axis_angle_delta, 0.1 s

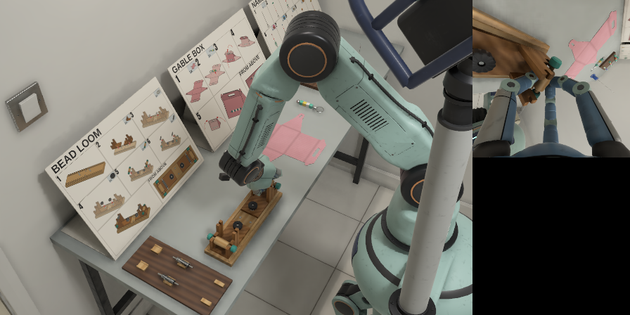R 367 -31 78, 3 -65 -76, 3 -76 65, 12, tips 0 -29 152, 6 2 145, -6 2 145. Base. Camera -47 796 1070, 38 -60 -71, -85 -53 0

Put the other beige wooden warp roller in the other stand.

position: 0.1 -0.1 -0.3; gripper: 0.0; thumb: 0.0 0.7 -0.2; index: -0.5 -0.4 -0.3; middle: 0.5 -0.4 -0.3
base: 0.0 0.0 0.0
